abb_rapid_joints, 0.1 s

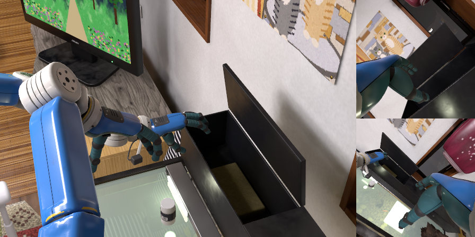R joints 77 71 -35 133 -98 103 -105, 449 -154 497, 0 0 -100, 100 0 0, 96, tips 15 -12 123, 21 106 124, 4 106 125. L joints 41 40 -52 102 -16 -59 76, 696 103 254, 65 -2 -76, -76 3 -65, 72, tips 15 -4 125, 21 -90 126, 4 -90 125. Torso joints 890. Camera 323 -806 1135, 26 73 -63, 94 -35 -1
T_ROB_R: MoveAbsJ [77.3,71.4,-34.5,133.3,-97.7,103.2,-105.3], vmax, fine, tool0;
T_ROB_R: g_MoveTo 96.0;
T_ROB_R: Set_thumb [15.0,-12.0,123.1];
T_ROB_R: Set_index [21.2,105.6,124.3];
T_ROB_R: Set_middle [4.0,106.3,125.3];
T_ROB_L: MoveAbsJ [40.9,39.5,-51.5,102.4,-16.2,-58.6,76.3], vmax, fine, tool0;
T_ROB_L: g_MoveTo 71.8;
T_ROB_L: Set_thumb [15.3,-3.6,124.9];
T_ROB_L: Set_index [21.1,-90.4,125.7];
T_ROB_L: Set_middle [4.2,-90.5,125.3];
Set_torso [890.4];

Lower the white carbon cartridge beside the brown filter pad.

T_ROB_R: MoveAbsJ [77.1,71.4,-34.6,133.3,-97.9,103.0,-105.4], vmax, fine, tool0;
T_ROB_L: MoveAbsJ [40.2,39.2,-53.8,104.3,-8.5,-62.7,73.1], vmax, fine, tool0;
T_ROB_L: g_MoveTo 72.7;
T_ROB_L: Set_thumb [15.4,-2.8,124.9];
T_ROB_L: Set_index [21.1,-90.8,125.7];
T_ROB_L: Set_middle [4.2,-90.6,125.3];
Set_torso [891.7];
